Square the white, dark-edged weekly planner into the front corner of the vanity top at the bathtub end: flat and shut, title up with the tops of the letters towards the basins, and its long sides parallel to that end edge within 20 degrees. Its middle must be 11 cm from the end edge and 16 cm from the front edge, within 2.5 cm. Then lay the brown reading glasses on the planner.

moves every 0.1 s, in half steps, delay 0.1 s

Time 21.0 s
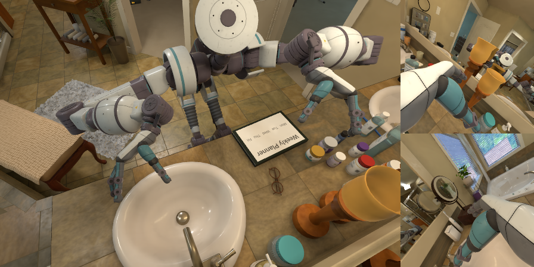C556 R457640293535537414408498461119t521486652i530630654m506630655e364668378 L592614331475552418405502531119t521514652i530370654m506370654e673624437

hold
R500494500e507518492 L500496500e500512489
R499484502e525550477 L499484502e498532470
R500470500e540566466 L499470502e493540455
R501458498498500499500e549556464 L500458500e489532454
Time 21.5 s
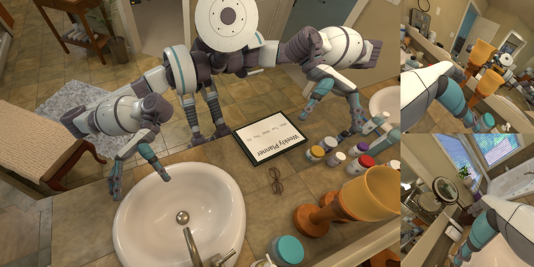C556 R457637294535537414408498461119t521486652i530630654m506630655e366673376 L592611332475552418405502531119t521514652i530370654m506370654e673627434

R500448500e554544462 L500448500e483522453
R501444503e557532461 L502444501498498499500e482514455
R502448501e553520466 L500450500e482508462
R501458498e542508479 L501458498e484500473
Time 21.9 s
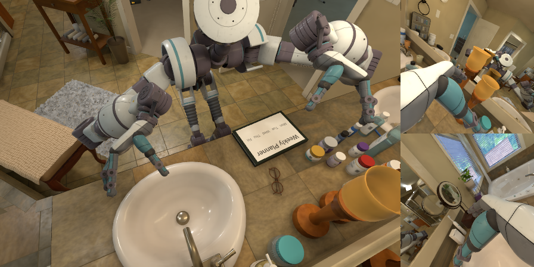C556 R457626294536536414408498461119t521486652i530630654m506630655e377682368 L592600332475552418405502531119t521514652i530370654m506370654e670631424

R501460498e538504484 L501462498e485498477
R500454500e542502483 L500456500e484496475
R502452501e547500481 L500452500e480494474
R502454501e547500483 L500454500e479494475
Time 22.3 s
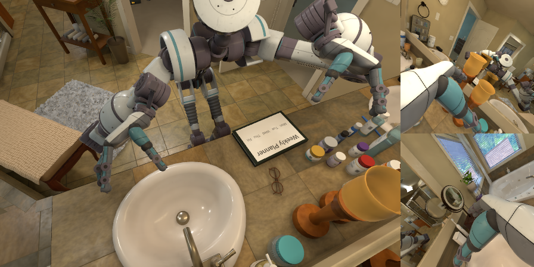C556 R457618293536536414408498461119t521486652i530630654m506630655e386683364 L592592332475552418405503531119t521514652i530370654m506370654e667631419

R501456498e551500482 L501458498e477496475
R501458498e555504484 L501460498e474500472
R501460498e565510485 L501462498e471506468
R501468498e569516491 L501470498499500502500e474506478
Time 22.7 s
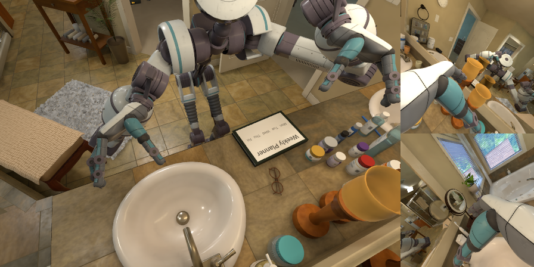C556 R457608293536536414408498461119t521486652i530630654m506630655e397683360 L592581332475552418405503531119t521514652i530370654m506370654e662630413

R503482499e574526495 L501484496e484500490
R503496499e564532493 L501498496502498501500e494500498
Re538520495 Le497500497
L500500500500500500500
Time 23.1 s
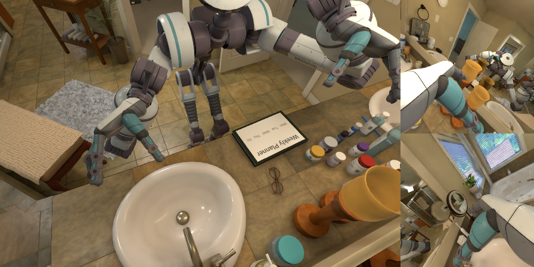C556 R457605293536537414408498461119t521486652i530630654m506630655e411688358 L592579331475552419405502531119t521514652i530370654m506370654e658630411

hold
R499498502 L499498502
R502500501499502504500t500502501i500498501m500498500 L501502503501502498500
R507506498498506510500t500505501i500494501m500494500 L502512505505506493500e522488527
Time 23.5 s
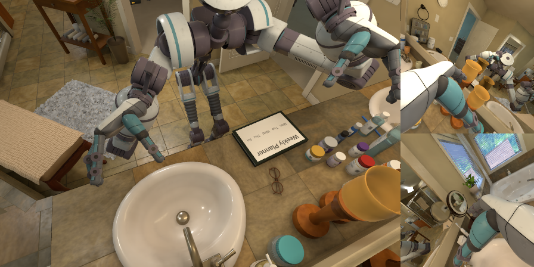C556 R457605293535536414408498461119t521486652i530630654m506630655e412689358 L592579331475552418405502531119t521514652i530370654m506370654e658631410

R516516497495514519500t500509501i500491501m500491500 L509528510509514486500e544476561
R530530500488522532500t500510501i500490500m500489500 L516546521514524478500e564474595
R541542504482528544500t500511500i500491500m500489500e463492519 L524564528520532469500e563492603
R545554510475526551500t500510500i500490500m500489500e488528532 L527574531521538465500e553514606
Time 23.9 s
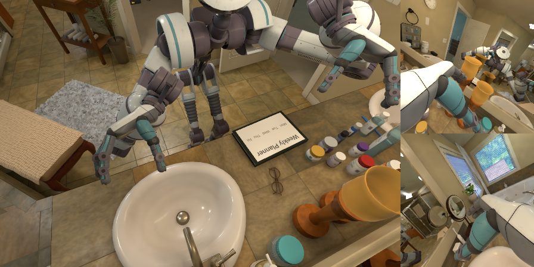C556 R460610292518536408406479474101t522497653i530618655m506619654e407687359 L594587334472562426410511542119t521514652i530370654m506370654e666627421

R545564516473522552500t500511500i500490500m500489500e510568548 L523584530524542464500e543526598
R545570529471516556500t500511500i500489500m500489500e507588575 L523586530524542464500e538528595
R543570545470510559500t500511500i500489500m500489500e478576596 L522588533524542464500e533524593
R541570564469502563500t500510500i500489500m500489500 L522590538524542464500e525530585
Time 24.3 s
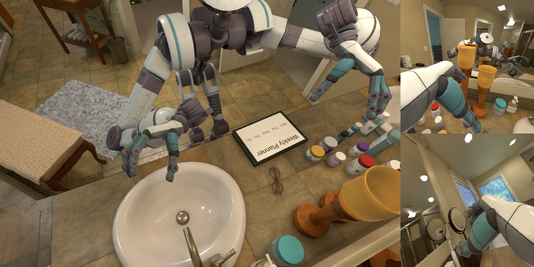C556 R468622297492519402420441495075t522510653i530605655m506606654e406697369 L599605341473579446430523568119t521514652i530370654m506370654e675631441

R541572576471496564500t500510500i500495500m500495500 L522592540522542463500e518532579
R542576583475490563500t500502500i500495500m500495500 L521596537522542463500
R548580590479488558500t500502500i500496500m500496500 L521598535524542464500
R555580596482488551500t500499500i500499500m500499500 L523598536523542466500
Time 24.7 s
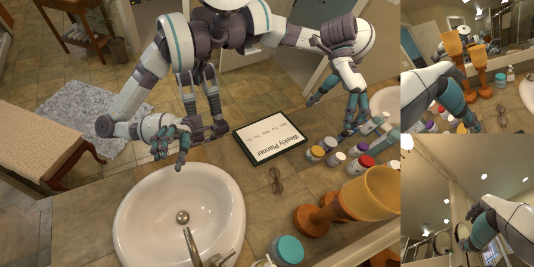C556 R478636313491495401454412508058t522519653i530597655m506597655e389697387 L604625350483593466461525588119t521514652i530370654m506370654e680637458

R560576600484488543500t500510499i500494499m500497499e462486548 L522598538523544466500
R563570603487490536500t500501500i500499500m500499500e483506541 L524600540523544466500
R565566604488492528500t500503500i500497500e505530540 L526598541523542466500
R568560605491494520500t500498500i500502500e527556544 L525600543523542466500
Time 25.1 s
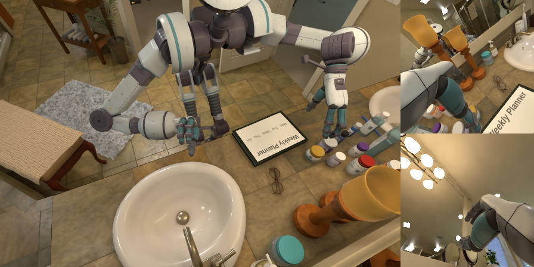C556 R491650335501483401481403516050t522523653i530593654m506594654e380694398 L610646359500599484496516599119t521514652i530370654m506370654e682639471

R574552607492498516500e543570547 L525596543520542467500
R578544609495500513500e561582556 L522590540518542468500
R583536606498504510500e578592562 L520578533516538472500
R590528605503508510500e598598569 L512558519511530481500
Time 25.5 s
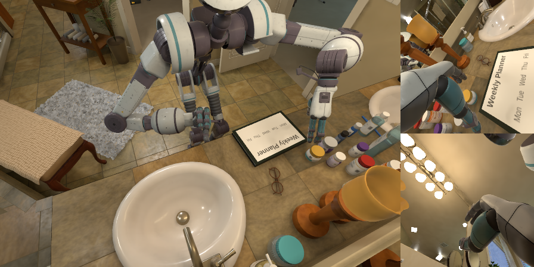C556 R506661358503479402492403521052t522522653i530594654m506594654e389709408 L616666367521598494528500596119t521514652i530370654m506370654e682640481

R595520602505512508500e615596577 L508536507507520488500
R599514602507514509500e626590586 L504516501
R602512601507514509500
R605510599507514509500e637566579
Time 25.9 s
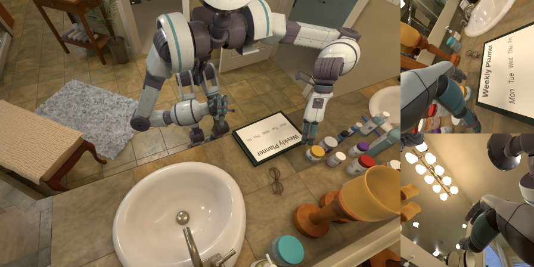C556 R526665380494483402500401517052t522522653i530594654m506594654e412729425 L618673369528596496539493592119t521514652i530370654m506370654e682641483

R605514597507516509500e634550572
R607520594505514508500e627536573
R605528591502512507500e617524576
R606538589500510506500e610516567
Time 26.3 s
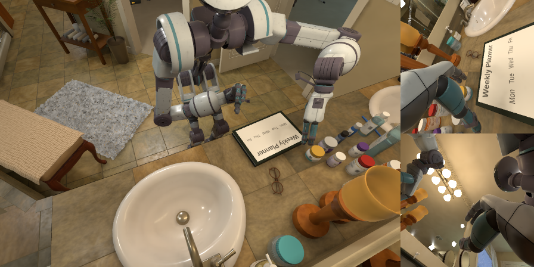C556 R547669401484487402507401512052t522522653i530594654m506594654e440740442 L618673369528596496538493592119t521514652i530370654m506370654e682641483

R606544585496510505500e607510558
R607552581496510501500
R606558577494508498500
R608562573492508497500e621496488
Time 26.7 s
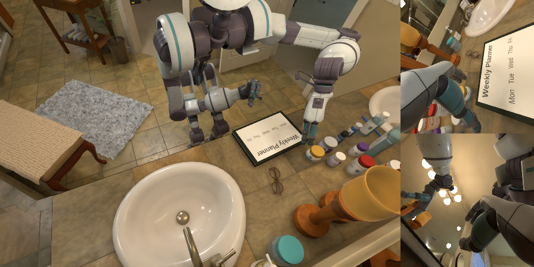C556 R568678419477483404510402515052t522522653i530594654m506594654e462742455 L617673369528596496538493592119t521514652i530370654m506370654e682641483

R606564570492508497500e636492434
R603564563493506495500e639484433
R593558555495506496500e618478481
R569542544496506499500
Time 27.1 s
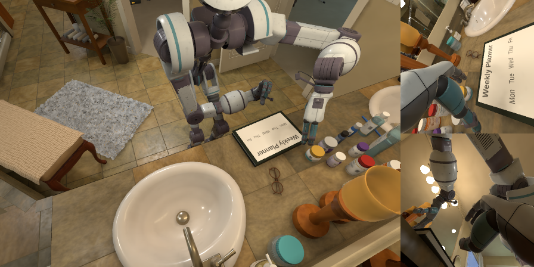C556 R589691434473477407508403522052t522522653i530594654m506594654e488741447 L617673369528596496538493592119t521514652i530370654m506370654e682641483

R542524530498504499500
R519512511
hold
hold
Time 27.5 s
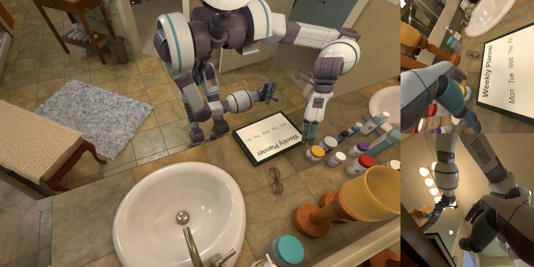C556 R597696440470475408508403524052t522522653i530594654m506594654e500737449 L618673369528596496538493592119t521514652i530370654m506370654e682641483

hold
L500514500
L499532497
R500500500 L499554496
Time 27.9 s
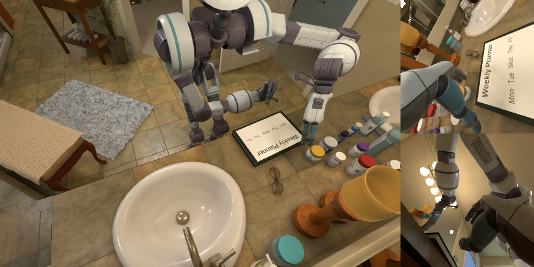C556 R597696440470476408508403523052t522522653i530594654m506594654e500737450 L618675369528596496538493592119t521514652i530370654m506370654e682641483

L500566494499500497500
L499566497500500500500
L498556506501502503500
L501536522503506510500
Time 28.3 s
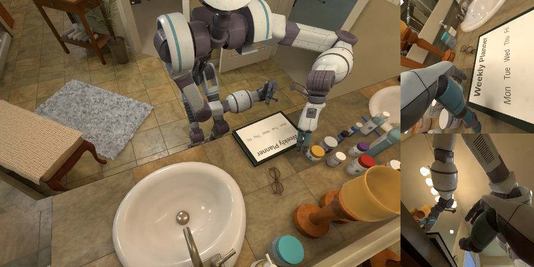C556 R597696440470476408508403523052t522522653i530594654m506594654e500737450 L617686368529596496538492592119t521514652i530370654m506370654e681646484

L504518542505512515500
L507506558508520518500
L508502567511524517500
L505500557508522513500
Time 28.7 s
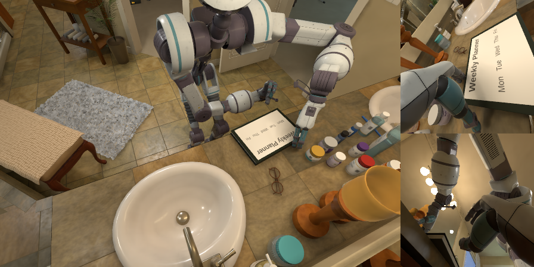C556 R597696440470476408508403523052t522522653i530594654m506594654e500737450 L618691377519598498548493587119t521514652i528368653m506370654e681642495

L502500541507518511500i502503501
L501502522i502503501
hold
L499500502
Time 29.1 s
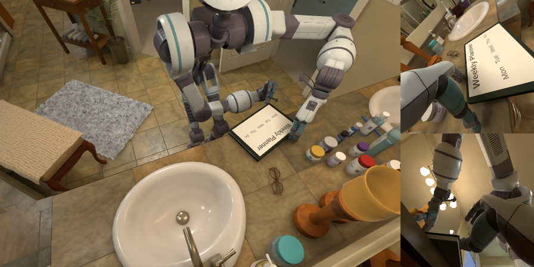C556 R597696440470476408508403523052t522522653i530594654m506594654e500737450 L618691384513599499557493582119t521514652i530371654m506370654e680636505

hold
R499500497 L499498502
R498500489 L500488500i502501500
R495502477500498500500 L503474497
R491504461 L508454496i501500500
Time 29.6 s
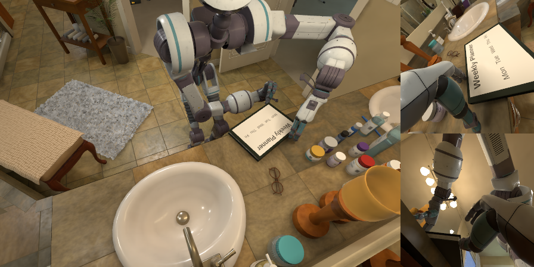C556 R596696438470476408508403523052t522522653i530594654m506594654e500738449 L618690385512599500557493582119t521514652i531372654m506370654e680635505

R488504445500498500500 L517440500500502500500i500499500
R483504434 L535434515500506500500i499499500
R483502430500498500500 L551434529500508500500i499499500
R480502431e480500427 L568438546502510501500
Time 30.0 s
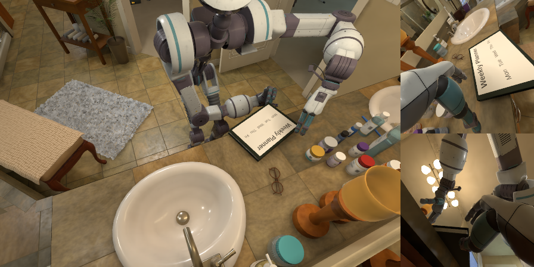C556 R594697426472476407507403523052t522522653i530594654m506594654e496739442 L624677386513599499559494580119t521514652i531371654m506370654e680632508

R481502436e485498418 L578442554503512499500i499500500
R483502441e484498437 L582446555503512499500
R485502452 L577452551502510501500
R491498467 L560462541502508501500
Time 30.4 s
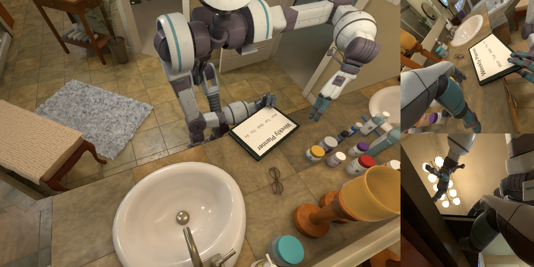C556 R590697413472476407507403523052t522522653i530594654m506594654e492739428 L639665397513599498565493575119t521514652i530370654m506370654e676620523

R494500481 L539476527502506501500
L519488511
L508496503
hold
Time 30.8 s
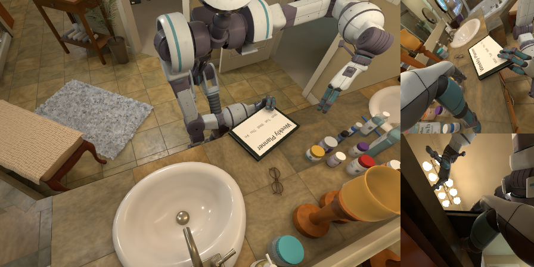C556 R589697409472476407507403523052t522522653i530594654m506594654e490739425 L646661402512599497568494573119t521514652i530370654m506370654e673615530

Rt500501500i500499500m500498500
Rt500505500i500496500m500495500
hold
Ri500496500m500495500
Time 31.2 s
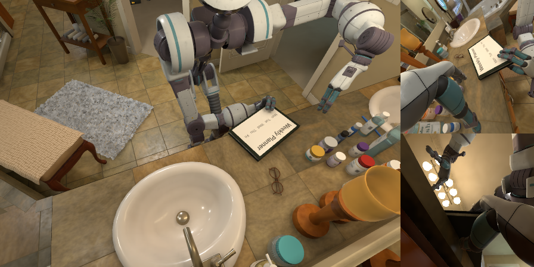C556 R589697410472476407507403523047t522524653i530592654m506591654e490739425 L646661402512599498568493573119t521514652i530370654m506370654e673615530

Rt500503500i500496500m500495500
Rt500503500i500496500m500495500
Rt500503500i500496500m500495500
Rt500504500i500496500m500495500
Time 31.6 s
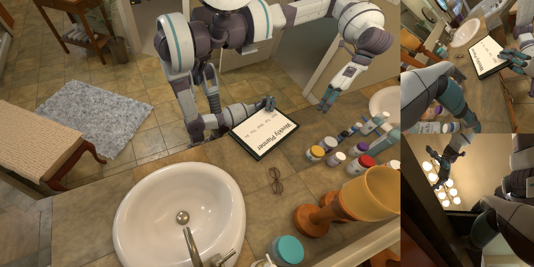C556 R589697410472476407507403523038t522528653i530587654m506585654e490739425 L646661402513599498568493573119t521514652i530370654m506370654e673615530

Ri500496500m500495500
Rt499504500i500496500m500495500
Rt499504500i500496500m500499500
Rt500504500i500496500
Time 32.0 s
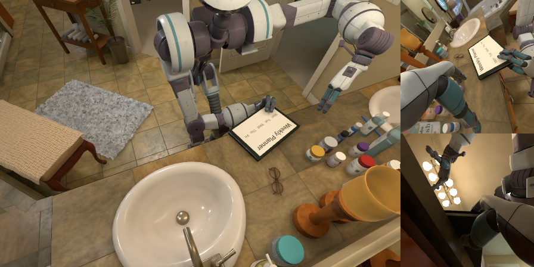C556 R589697410472476407507403523029t521532653i530582654m506581655e490739425 L646661402513599498568493573119t521514652i530370654m506370654e673615530

Rt500504500i500496500m500501499
Rt500504500i500501500
Rt500504500
Rt501510497i500492498m500496499
Rt502522493i500482495m500491497
Rt503531488i500476492m500488496
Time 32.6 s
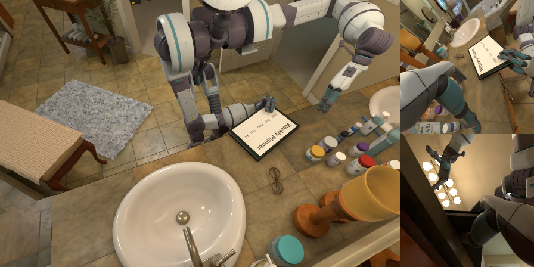C556 R589697410472476407507403523025t521537653i530582655m506582654e490739425 L646661402512599498568493573119t521514652i530370654m506370654e673615530

Ri499478492
Rt503531488i499478492m501489496
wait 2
R494478504501500498500
R488450510502500494500
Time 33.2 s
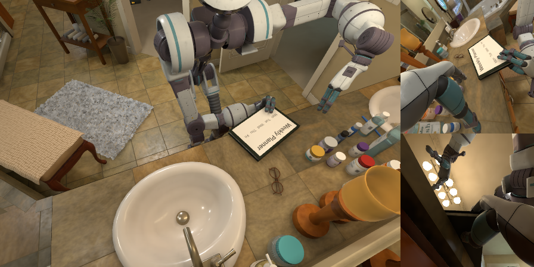C556 R589696409472476407507403523021t521538653i530579654m506580654e490739425 L646661402513599498568493573119t521514652i530370654m506370654e673615530

R474410518501500492500
R462378522497504490500e507496488
R453358519493514495500e518486451
R448352513490522503500e521486448 L500500500e501508498
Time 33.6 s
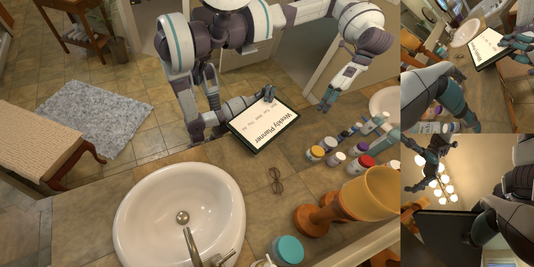C556 R582677413469480407501402520021t521538653i530578654m506579654e490739426 L646661402512599498568493573119t521514652i530370654m506370654e673615530

R449354501491526507500e524484445
R450356492495526509500e533478438
R451362478500524511500e542466418
R450368463509522512500e547458411
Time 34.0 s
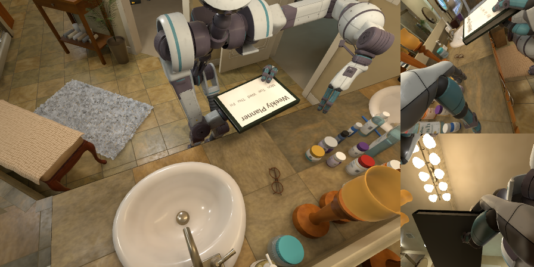C556 R571646413454479414508402520021t521538653i530578654m506579654e497735416 L647661402512599498568493573119t521514652i530370654m506370654e673616530

R449382441514516509500e543452399
R445398423518510509500e529452402
R438422406520504509500e504442376
R432448393519500511500e471446373
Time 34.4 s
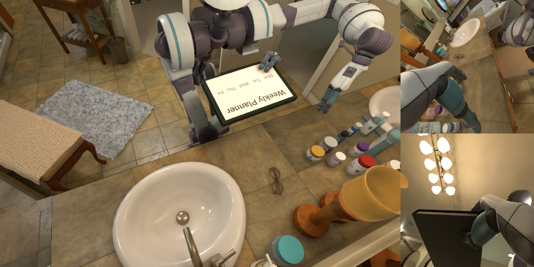C556 R559624400446488417515401504021t521538653i530578654m506579654e507726399 L647661402512599498568493573119t521514652i530370654m506370654e673616530

R428474381516496510500e429476407
R425500373512494509500e384502437
R421518372508490507500e349504441
R419530375502488507500e322494438
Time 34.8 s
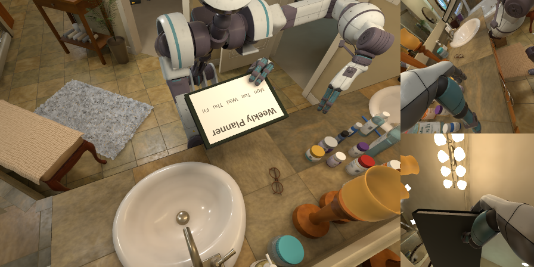C556 R544620375448496415520402492021t521538653i530578654m506580654e496720380 L647661402512599498568493573119t521514652i530370654m506370654e673616530

R420538380500488506500e309494457
R419538384496488505500e305516515
R415536387494486504500e310536574
R412534392492484505500e317536606
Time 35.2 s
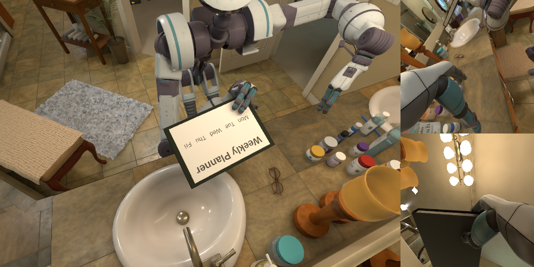C556 R530626353454496411523403492021t522538653i530578654m506580654e461721374 L646661401512599498568493573119t521514652i530370654m506370654e673616530

R406528394490482505500e330522613
R402518395489478502500e345508612
R401510398489474502500e362496605
R399500404492470504500e350462569
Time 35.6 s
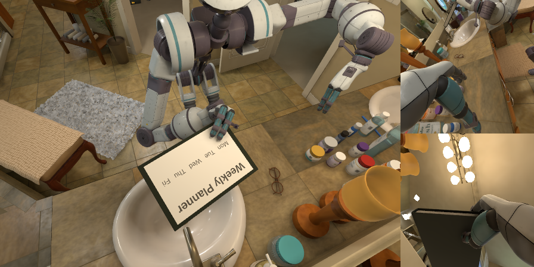C556 R509631327467492406524403500021t522538653i530578654m506580654e429727396 L646661401512599497568493573119t521514652i530370654m506370654e673615530

R399488415496466501500e325420526
R399474421499462497500e314384508
R403462433505456493500t504531488m500489495e323368515
R406448447510452489500e342364532
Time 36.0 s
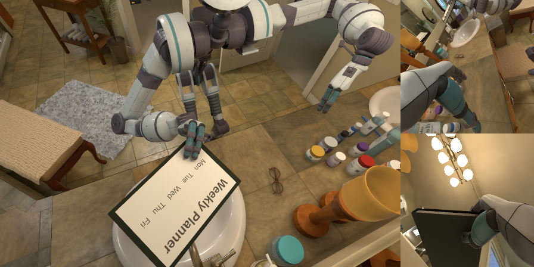C556 R491629311488491401523403506021t521538653i530578654m506580654e397713405 L646661401512599498568493573119t521514652i530370654m506370654e673615530

R414446467514450484500e388404557
R417452487516452480500e442466583
R414466503518456474500e474504597
R398482518515458471500e509544618
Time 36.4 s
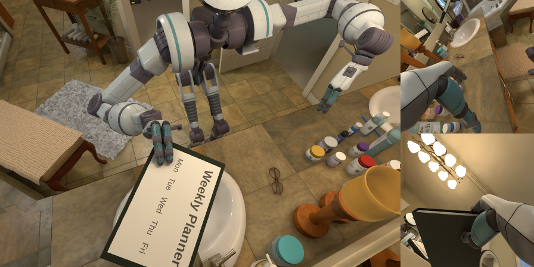C556 R473619304528503404510400500021t522538652i530578654m506579654e372693415 L647661402512599498568493573119t521514652i530370654m506370654e673615530

R379502529512458468500e548586632
R375524534506466470500
R386538533502472475500
R390552528497476480500e619612566
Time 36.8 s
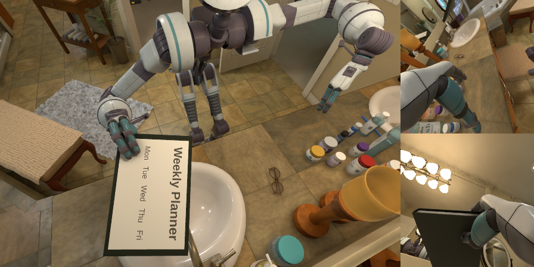C556 R450621311554504416492401490021t522537652i530578654m506579654e376702440 L646661402512599498568493573119t521514652i530370654m506370654e673615530

R380564525492476480500
R367576522489476483500
R362584518486478486500
R360584511483480489500e560542475
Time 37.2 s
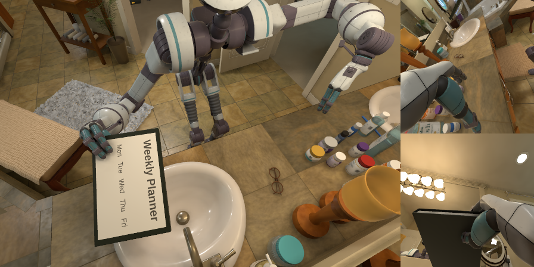C556 R429632317566497425484402490021t522537652i530578654m506579654e395720453 L647661401512599498568493573119t521514652i530370654m506370654e673616530

R361584503479482493500e536528453
R361586497478484496500e512512438
R363586491480486497500e494498428
R365588485479488499500e480486419
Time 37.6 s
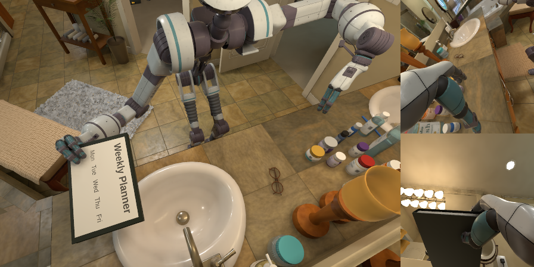C556 R396652320576484437481402502021t522537652i530578654m506579654e402725447 L647661401512599498568493573119t521514652i530370654m506370654e673616530

R368592482481490500500e471476411
R374596478484492498500e465468409
R387596476490492498500e460458409
R408590478494494498500
